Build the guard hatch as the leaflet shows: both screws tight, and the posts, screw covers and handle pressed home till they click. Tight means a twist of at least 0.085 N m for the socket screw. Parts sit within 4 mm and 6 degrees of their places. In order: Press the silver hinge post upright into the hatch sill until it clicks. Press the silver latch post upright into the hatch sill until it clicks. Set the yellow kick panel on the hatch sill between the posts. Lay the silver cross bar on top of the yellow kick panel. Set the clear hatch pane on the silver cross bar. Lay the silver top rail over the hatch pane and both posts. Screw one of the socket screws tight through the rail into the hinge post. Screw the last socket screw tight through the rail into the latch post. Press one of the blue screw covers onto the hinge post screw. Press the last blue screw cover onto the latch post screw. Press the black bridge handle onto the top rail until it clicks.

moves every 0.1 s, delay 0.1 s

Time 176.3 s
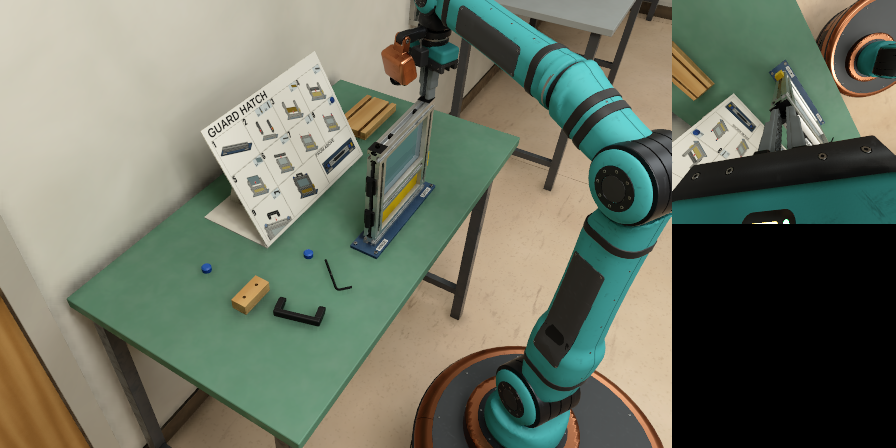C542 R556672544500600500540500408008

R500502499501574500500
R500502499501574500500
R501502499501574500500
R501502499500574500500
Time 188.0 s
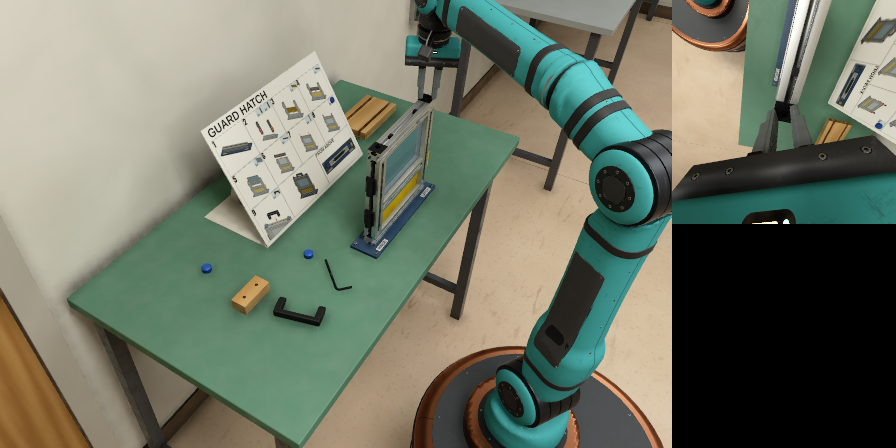C542 R556672544500600500400500492019

R501499499500427500500
R501499499500427501500
R501499499500427501500
R501499499500426501500
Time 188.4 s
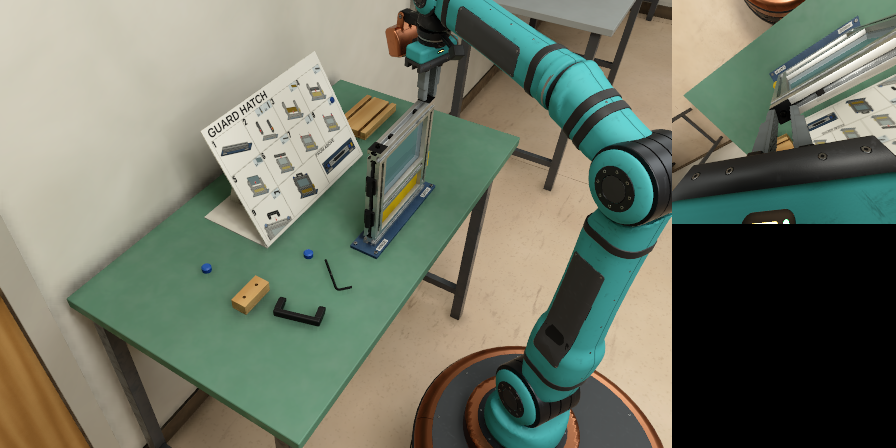C542 R556672544500600500435500424019

R500499499500426500500
R500499499500426500500
R500499499500427500500
R501499499500427500500
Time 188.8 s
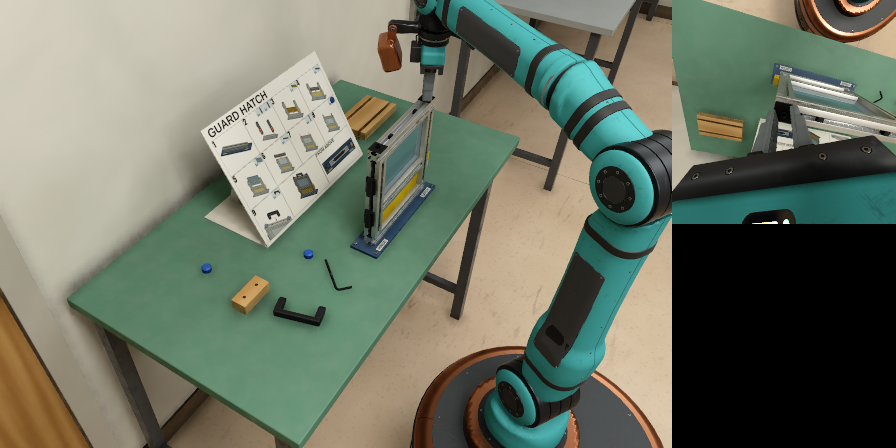C542 R556672544500600500508500400019

R501499499500427500500
R501498499500430500500
R500498499500448500500
R500499499500469500500
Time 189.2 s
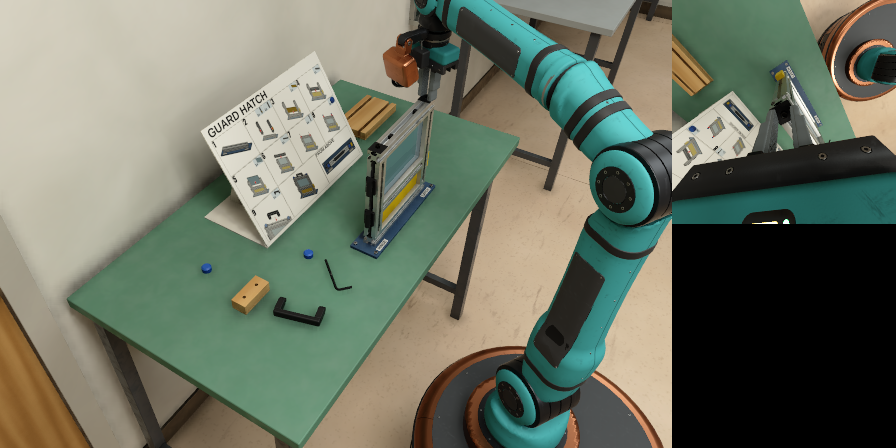C542 R557672544500600500574500433019

hold
hold
hold
hold
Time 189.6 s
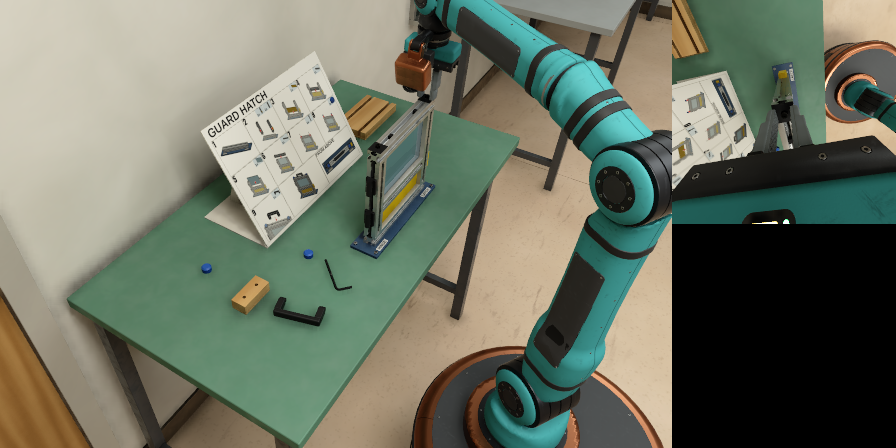C542 R556672544500600500585500448019

R501498498500479500500
R501498498500457500500
R501498498500438500500
R500499499500434500500
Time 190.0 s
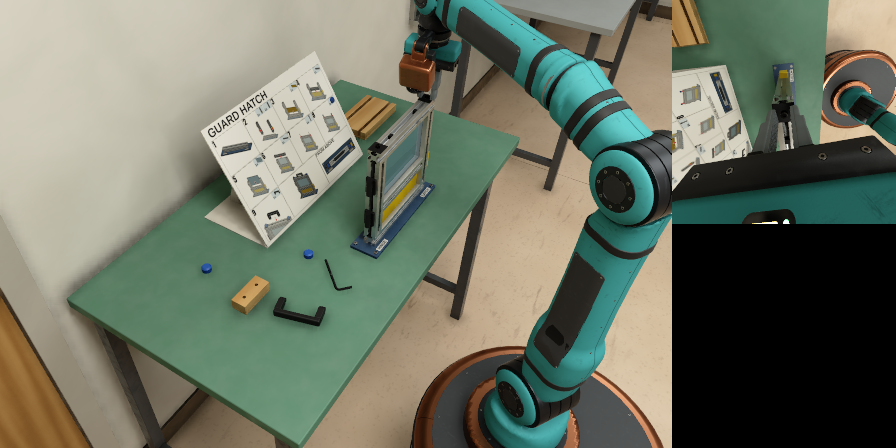C542 R557672544500600500595500470019

R500499499500449500500
hold
hold
hold
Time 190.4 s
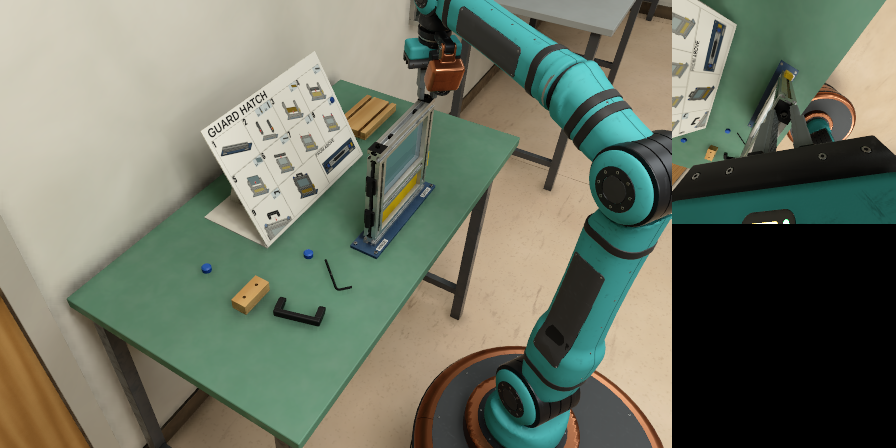C542 R556672544500600500598500521019

hold
hold
R501499499500500500481
hold
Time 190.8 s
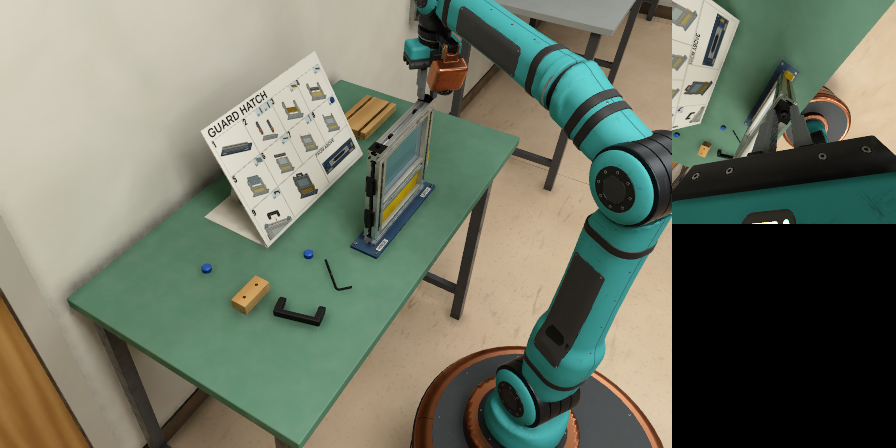C542 R556672544500600500597500523012

hold
hold
R500499499500504500500
R500500499500522500500
R500502499500543500500
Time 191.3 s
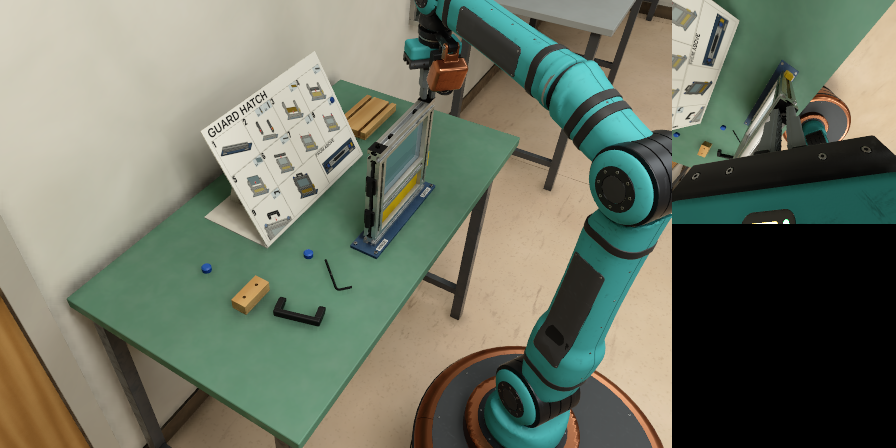C542 R557672544500600500598500521009

R500502499500560500500
R500502499500568500500
R500502499500572500500
R500502499500573500500
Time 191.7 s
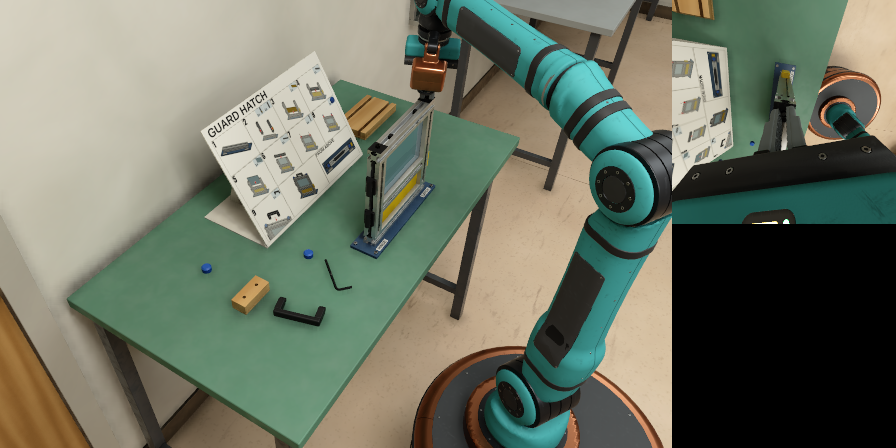C542 R557672544500600500593500463009

R500502499500573500500
R500502499500573500500
R500502499500574500500
R500502499500574500500
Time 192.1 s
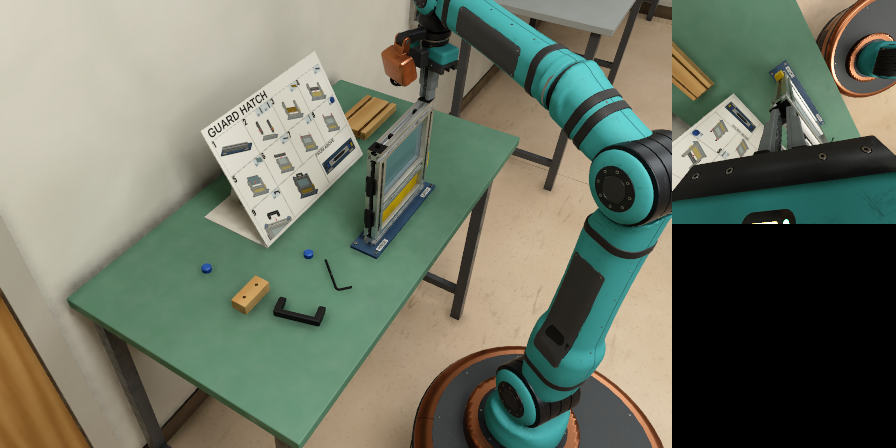C542 R556672544500600500540500408009

R500502499500574500500
R500502499501574500500
R500502499501574500500
R500502499501574500500
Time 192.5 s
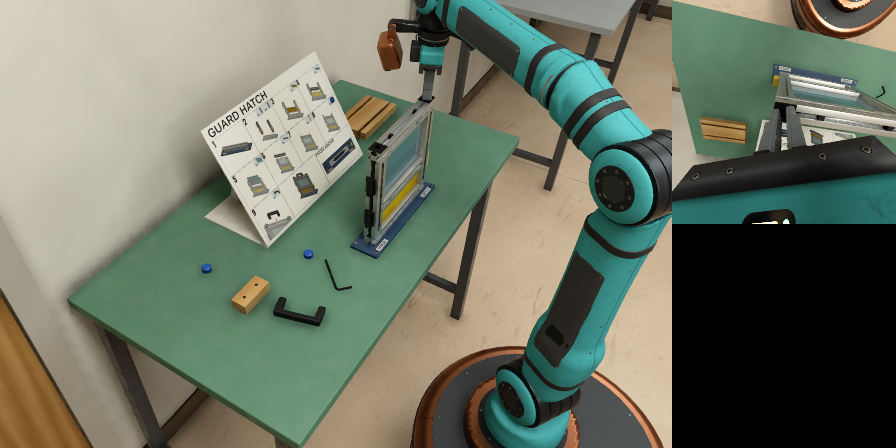C542 R556672544500600500464500407009

R500502499500574500500
R500502499500574500500
R500502499500574500500
R500502499500574500500
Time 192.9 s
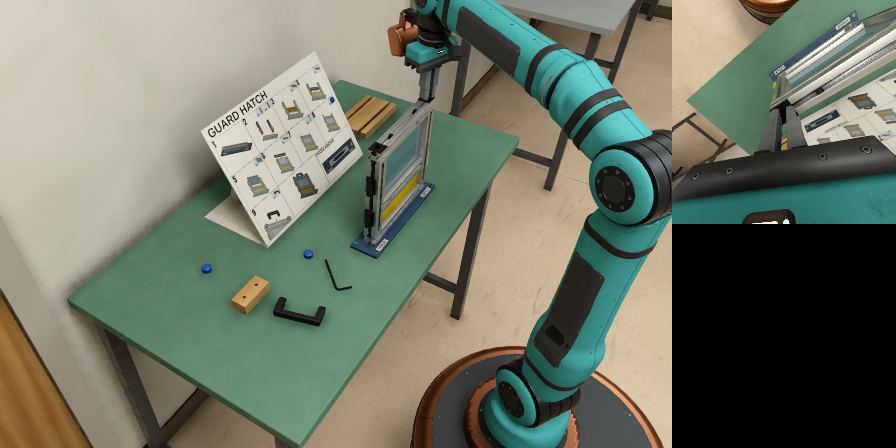C542 R556672544500600500409500459009

R500502499500574500500
R500502499500574500500
R500502499500574500500
R500502499500574500500
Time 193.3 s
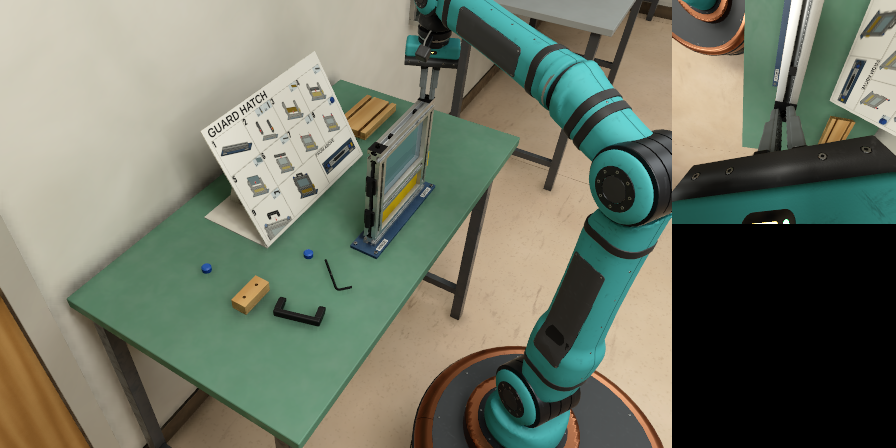C542 R557672544500600500407500536009

R500502499500574500500
R500502499500574500500
R500502499500573500500
R500502499500573500500
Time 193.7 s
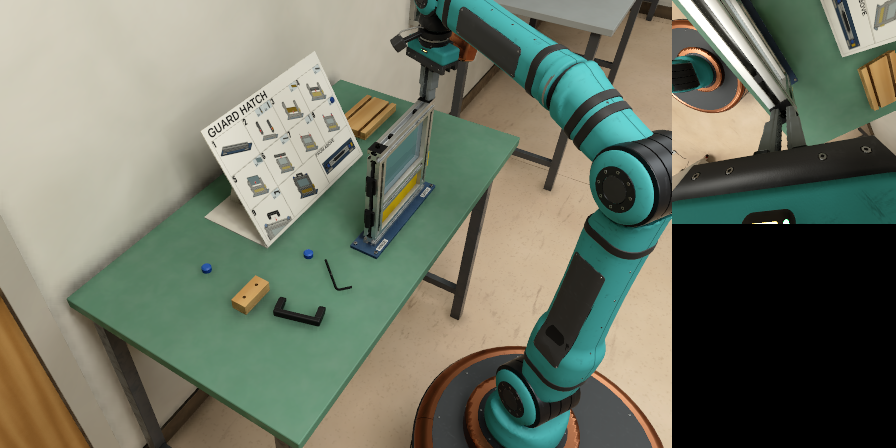C542 R557672544500600500459500591009

R500502499500574500500
R500502499500574500500
R500502499500574500500
R500502499500570500500
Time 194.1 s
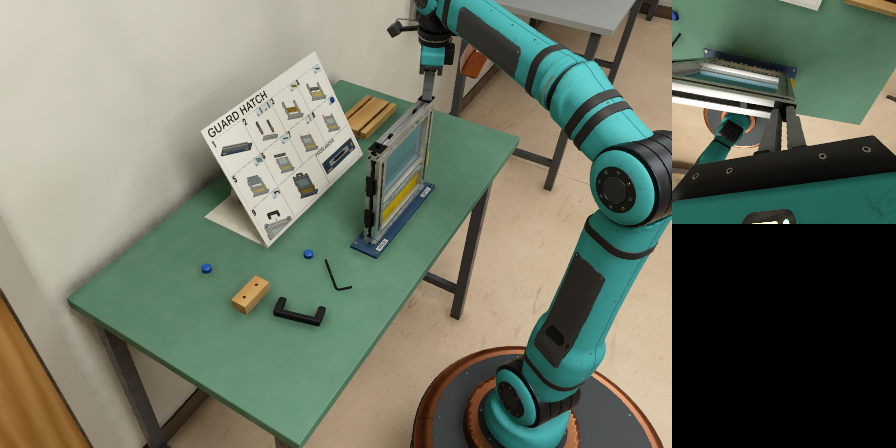C542 R557672544500600500535500594009

R500502499500552500500
R500502499499528500510
R500501499499492500500
R500499499499462500500
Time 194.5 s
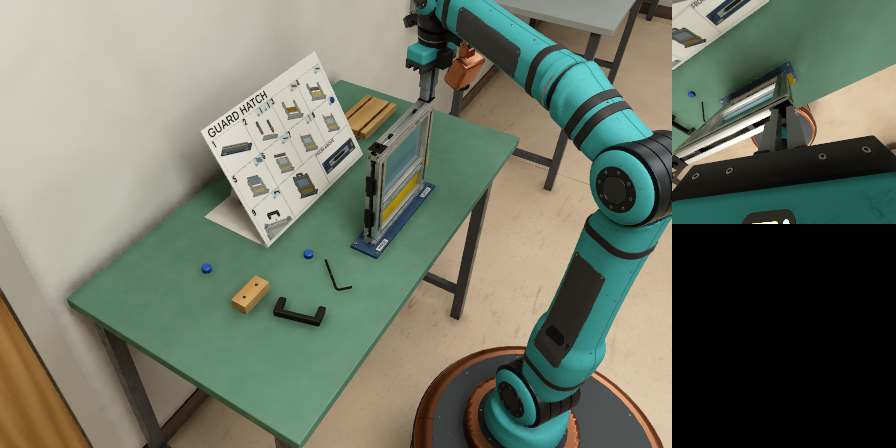C542 R556672544500600500577500564018

R501498498500441501500
R501497498500432501500
R501498498500428500500
R501498499501427500500
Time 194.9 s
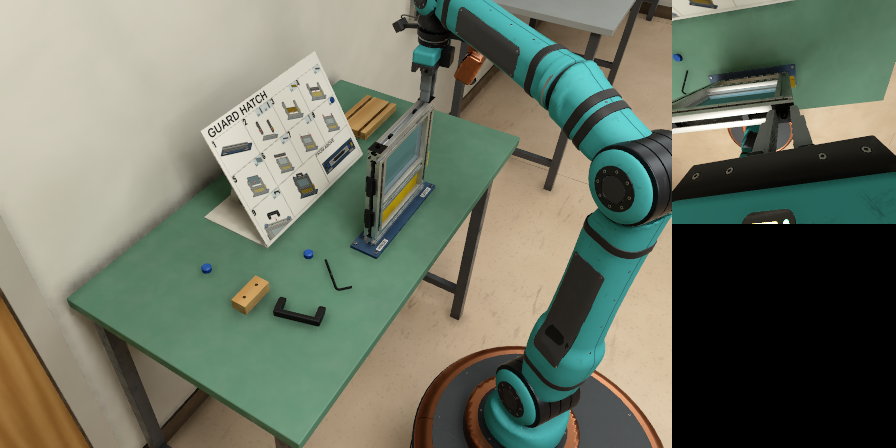C542 R556672544500600499529501596019

R500499499501427500500
R500499499500427500500
R500498499500427500500
R500499499500426500500
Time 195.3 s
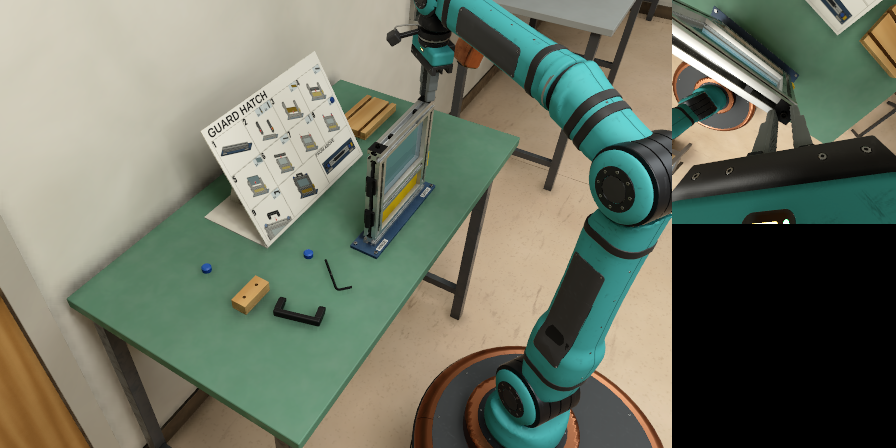C542 R556672544500600500454500589019

R501499498500426500500
R501499498500426501500
R501499498500427501500
R501498499500427501500
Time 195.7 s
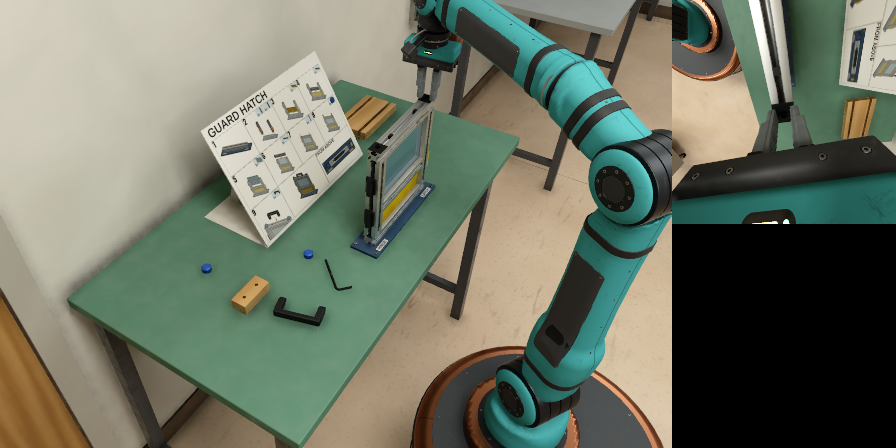C542 R556672544500600499405500530019

R501498499500427500500
R500498499501426500500
R500499499500426500500
R500499499500426501500
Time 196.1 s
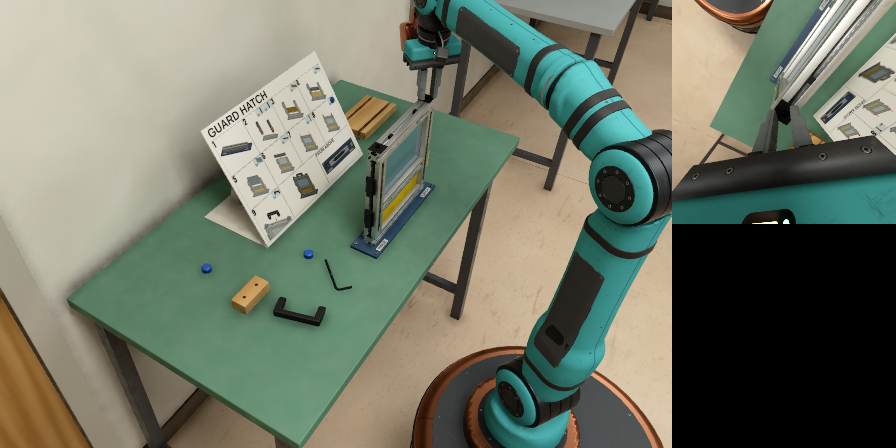C542 R556672544500600500411500454019

R501499499500427500500
R501499499500427501500
R501499499500427500500
R501499499500426500500
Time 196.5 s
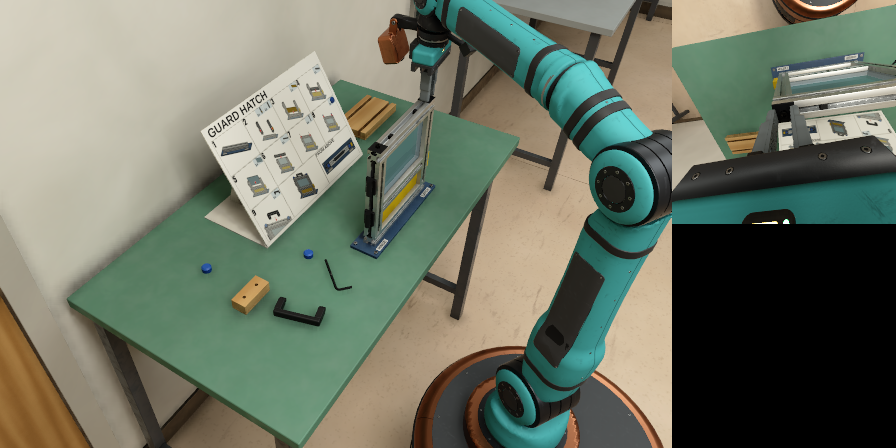C542 R556672544500600500469500405019

R500499499500426500500
R500499499500426500500
R500499499500427500500
R500499499500430500500
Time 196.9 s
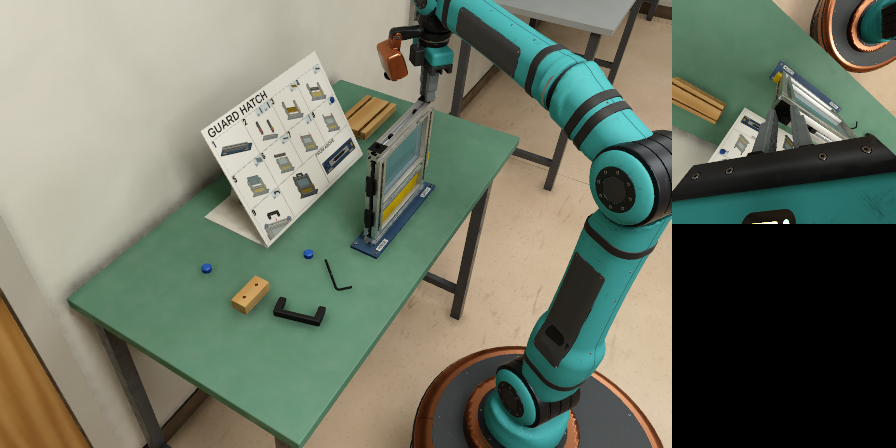C542 R556672544500600500545500411019

R501499499500448500500
hold
hold
hold
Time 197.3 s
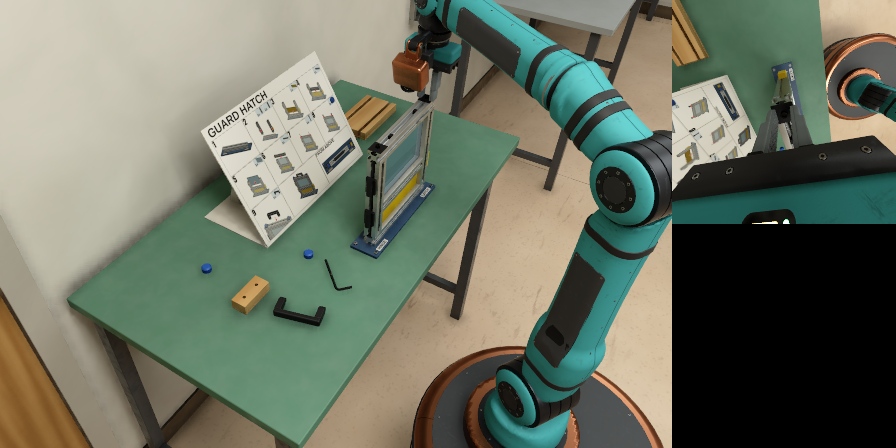C542 R557672544500600500584500446019

hold
hold
R500498498500478500500
R500498498500456500500
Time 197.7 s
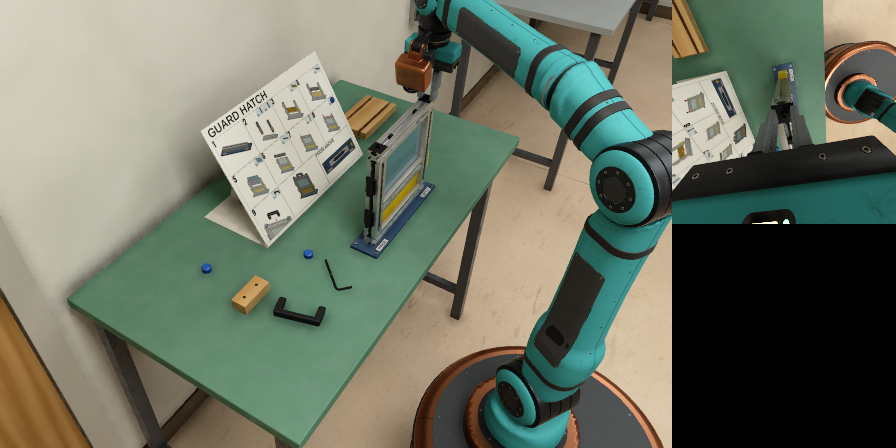C542 R557672544500600500585500448019

R500498498500438500500
R500499499500434500500
R500499499500450500500
R501499499500470500500
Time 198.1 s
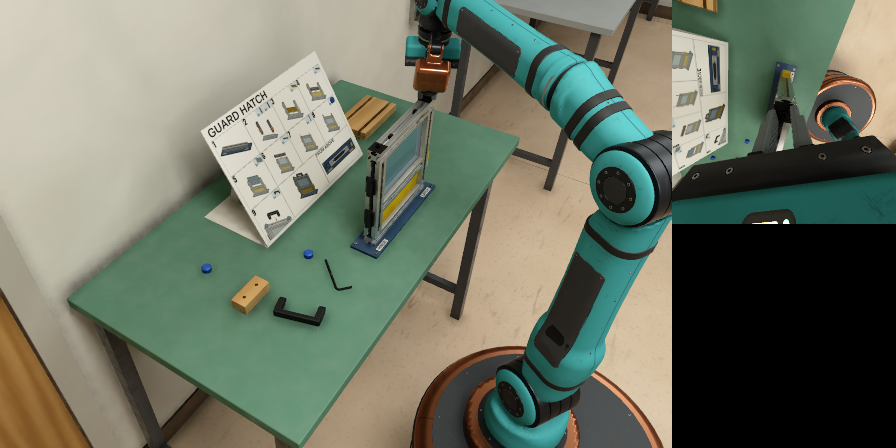C542 R556672544500600500600500505019

R501499499
hold
hold
hold
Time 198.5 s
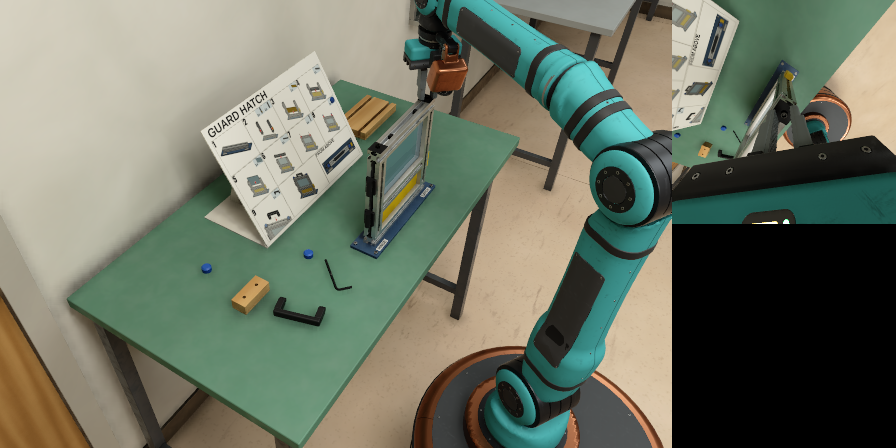C542 R557672544500600500597500523019

R500499499500500500481
hold
hold
hold
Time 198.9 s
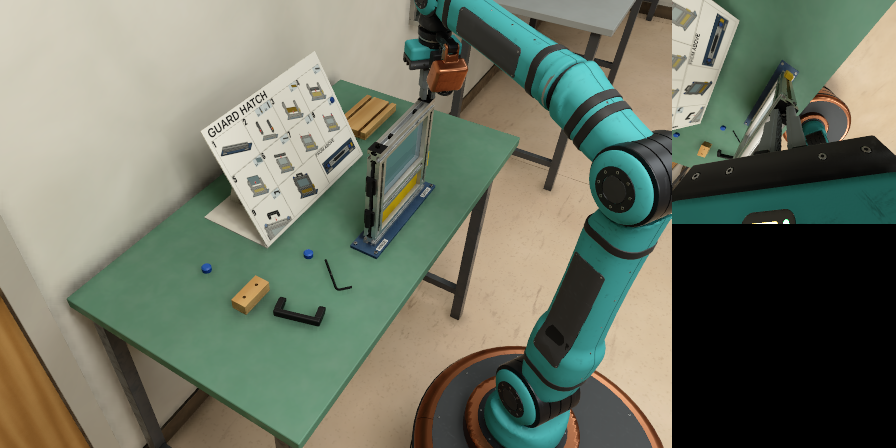C542 R557672544500600500597500523009

R500499499500504500500
R500500499500522500500
R500501499500543500500
R500501499500560500500
R500501499500568500500
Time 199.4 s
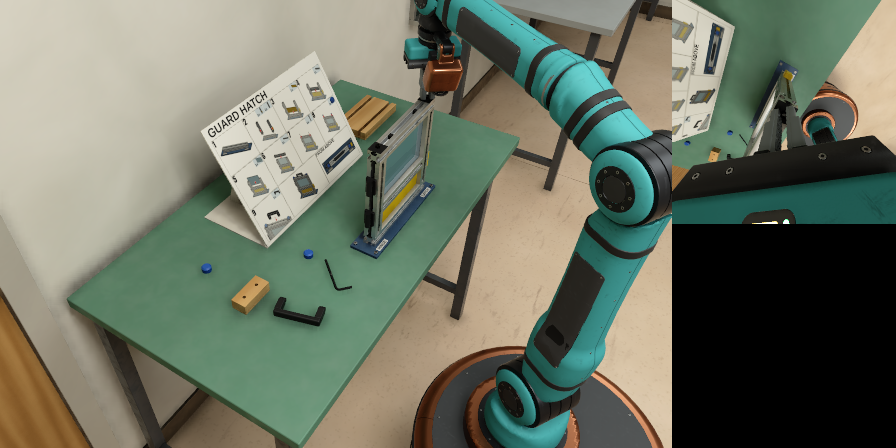C542 R557672544500600500600500498008

R500501499500572500500
R500501499500573500500
R500501499500574500500
R500501499500574500500
